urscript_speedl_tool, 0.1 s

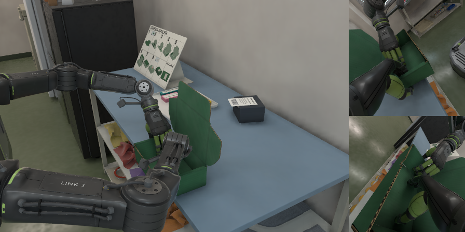R -22 662 807, 23 97 11, -38 -1 92, 96, tips 16 -11 122, 21 104 124, 4 107 125, -12 106 122, -28 103 103. L -91 642 934, 0 100 -2, -47 1 88, 38, tips 15 -24 124, 21 -76 125, 4 -78 125, -12 -86 121, -28 -75 109. Base. Camera 1437, -2 48 88, 100 3 0

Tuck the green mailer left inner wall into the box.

speedl(in_tool([0.000, 0.000, 0.000, 0.00, 0.00, 0.00]), a=5) # right
rq_move(23) # right
set_thumb([0.000, 0.000, 0.000]) # right
set_index([0.000, 0.000, 0.000]) # right
set_middle([0.000, 0.000, 0.000]) # right
set_ring([0.000, 0.000, 0.000]) # right
set_little([0.000, 0.000, 0.000]) # right
speedl(in_tool([-0.003, 0.004, 0.011, 0.00, 0.00, 0.00]), a=5) # left
rq_move(167) # left
set_thumb([0.001, -0.010, 0.001]) # left
set_index([-0.009, 0.013, 0.003]) # left
set_middle([0.000, 0.015, 0.001]) # left
set_ring([0.000, 0.000, 0.000]) # left
set_little([0.000, 0.000, 0.000]) # left
set_base([0.000, 0.000, 0.00])
